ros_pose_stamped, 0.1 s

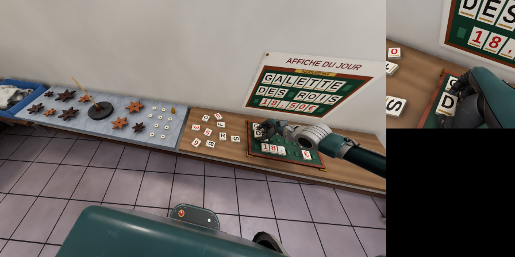R 521 -236 927, -1 41 -91, 100 0 -1, 24, tips 16 19 124, 15 72 125, 7 44 67, -10 42 59, -22 41 54. Base. Camera 123 10 1464, 55 12 -82, 21 -98 0
pose: {position: {x: 0.5213, y: -0.2358, z: 0.9266}, orientation: {x: -0.693, y: -0.690, z: -0.145, w: 0.150}}
gripper: {position: 0.0240}
thumb: {thumb_x: 0.0156, thumb_y: 0.0191, thumb_z: 0.1241}
index: {index_x: 0.0148, index_y: 0.0725, index_z: 0.1252}
middle: {middle_x: 0.0065, middle_y: 0.0437, middle_z: 0.0670}
ring: {ring_x: -0.0098, ring_y: 0.0419, ring_z: 0.0594}
little: {little_x: -0.0216, little_y: 0.0407, little_z: 0.0539}
base: {forward: 0.0000, left: 0.0000, turn_left: 0.000}

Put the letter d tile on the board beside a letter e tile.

pose: {position: {x: 0.5202, y: -0.2357, z: 0.9262}, orientation: {x: -0.694, y: -0.690, z: -0.145, w: 0.150}}
gripper: {position: 0.0088}
thumb: {thumb_x: 0.0157, thumb_y: 0.0244, thumb_z: 0.1234}
index: {index_x: 0.0158, index_y: 0.0664, index_z: 0.1242}
middle: {middle_x: 0.0066, middle_y: 0.0442, middle_z: 0.0665}
ring: {ring_x: -0.0099, ring_y: 0.0419, ring_z: 0.0595}
little: {little_x: -0.0212, little_y: 0.0407, little_z: 0.0540}
